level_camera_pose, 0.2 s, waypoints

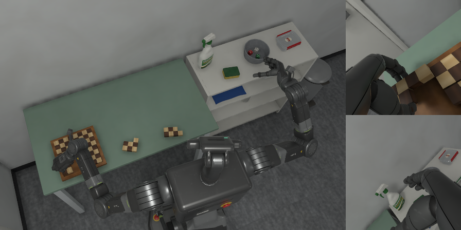R 437 1191 848, -78 44 44, 53 9 84, 96, tips 15 -12 123, 21 106 124, 4 106 125, -13 107 122, -28 104 102. L -503 1608 510, -3 100 -2, 92 4 40, 46, tips 15 -15 124, 24 -76 125, 6 -76 125, -10 -42 56, -22 -41 51. Base. Camera 1661, 3 89 45, 100 -3 0
R609798462422544544553509584096t500500500i500500500m500500500r500500500l500500500 L374902377497600498592504540046t500500500i500500500m500500500r500500500l500500500 B500500500

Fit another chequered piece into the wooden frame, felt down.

R609798462423545545553508584096 L374906377497600498592504540032t501483497i499509499m500510498l501501501
